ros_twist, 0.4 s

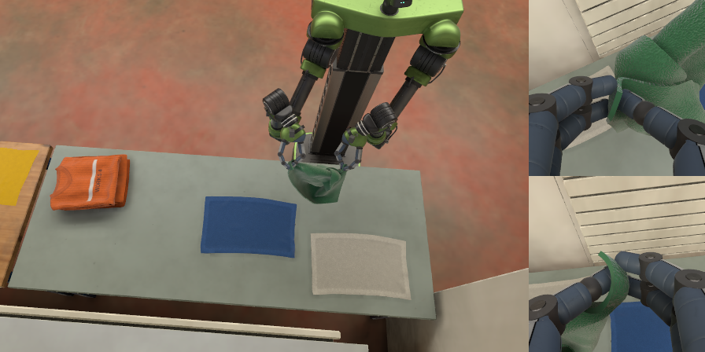R 606 -321 1402, 88 0 -47, 0 -100 0, 0, tips 0 -5 141, 12 7 144, -12 7 144. L 558 -111 1332, 77 -21 -60, -42 -88 -23, 0, tips 0 7 141, 12 -8 144, -12 -9 145. Base. Camera 1185 -385 2599, -40 -2 -91, -8 100 2

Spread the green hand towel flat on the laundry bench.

right_twist: {linear: {x: 0.000, y: 0.000, z: 0.000}, angular: {x: 0.00, y: 0.00, z: 0.00}}
right_gripper: {position: 0.000}
right_thumb: {thumb_x: 0.000, thumb_y: 0.000, thumb_z: 0.000}
right_index: {index_x: 0.000, index_y: 0.000, index_z: 0.000}
right_middle: {middle_x: 0.000, middle_y: 0.000, middle_z: 0.000}
left_twist: {linear: {x: 0.000, y: 0.000, z: 0.000}, angular: {x: 0.00, y: 0.00, z: 0.00}}
left_gripper: {position: 0.052}
left_thumb: {thumb_x: 0.000, thumb_y: 0.056, thumb_z: 0.007}
left_index: {index_x: 0.000, index_y: -0.046, index_z: 0.005}
left_middle: {middle_x: 0.000, middle_y: -0.049, middle_z: 0.007}
cmd_vel: {linear: {x: 0.000, y: 0.000}, angular: {z: 0.000}}
